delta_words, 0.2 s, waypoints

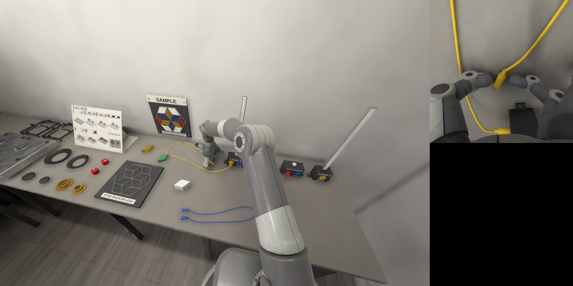R -22 749 639, 6 100 -2, 41 0 91, 28, tips 0 -27 157, 30 125 157, 0 25 159, -30 125 157. Base. Camera 752, 0 66 75, 100 0 0

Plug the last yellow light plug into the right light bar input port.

R down 2 ccw 1 close 10t500505501i500500500m500494500r500500500 B500500500
